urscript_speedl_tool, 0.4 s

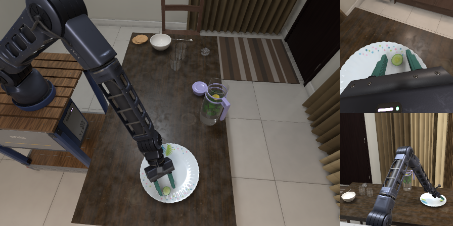R -14 830 169, 30 70 -65, -86 -10 -50, 51. Camera 878, 0 83 56, 100 0 0

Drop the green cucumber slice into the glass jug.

speedl(in_tool([-0.026, -0.003, 0.024, 0.02, -0.01, 0.02]), a=5)
rq_move(136)
